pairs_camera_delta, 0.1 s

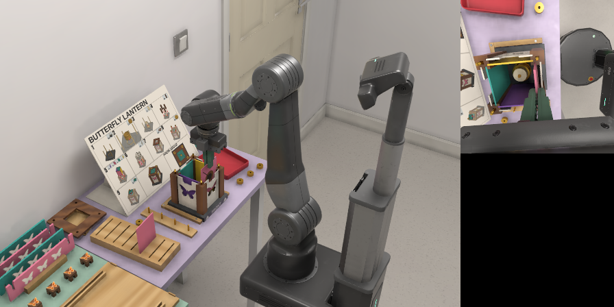R -70 32 1970, -1 81 59, 85 32 -42, 2. Base. Camera 1378, 1 -81 -59

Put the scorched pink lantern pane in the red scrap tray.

position x=+0 y=-36 z=-27 rotation rx=-0.1 ry=+0.1 rz=-0.1 grip=-2 | base forward=+0 left=+0 turn_left=+0.0
